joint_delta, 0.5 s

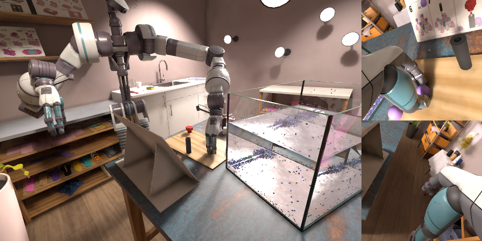R joints -3 44 14 140 38 -87 25, 447 -362 252, 0 0 -100, 100 0 0, 119, tips 21 -14 152, 30 130 154, 6 130 155. L joints 77 56 -102 93 69 -23 6, 662 263 34, 0 0 -100, -76 65 0, 27, tips 22 -35 154, 30 -82 155, 6 -81 154. Torso joints 554. Camera 1262 -199 470, -84 42 -34, 47 88 -7

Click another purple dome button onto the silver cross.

Rt500500500i500500500m500500500 L500500500500500500500483t500489497i500508499m500502499
